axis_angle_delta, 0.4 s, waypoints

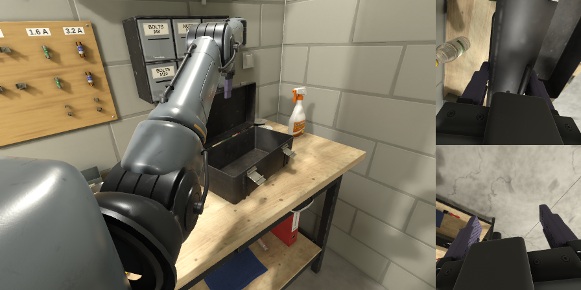R 428 -345 423, 0 0 -100, 0 -100 0, 94. L -13 893 320, -7 5 -100, 85 -51 -9, 57. Base. Camera 181 57 516, -23 87 -44, 97 23 -6

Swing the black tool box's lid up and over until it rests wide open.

right position: 0.0 0.0 0.0
left position: -3.6 2.2 -2.2; rotation: 0.48 0.88 0.00 7.7; gripper: 5.4
base: 0.0 0.0 0.0
